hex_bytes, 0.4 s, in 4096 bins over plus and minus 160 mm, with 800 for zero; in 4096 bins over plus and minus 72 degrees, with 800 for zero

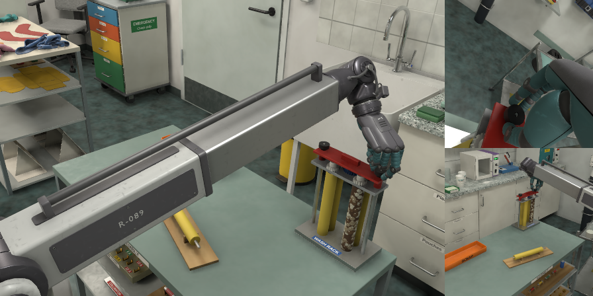R 379 546 878, 1 100 0, 49 0 -87, 23, tips 15 28 122, 24 66 123, 6 66 123, -8 31 78, -19 32 71. Base. Camera 818, 1 49 87, 100 -2 0

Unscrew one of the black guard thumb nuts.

8027F97FA8077FC3ECEFB80B8427DB7F47E57F58007E07E68007F47DE8107F87D5800800800
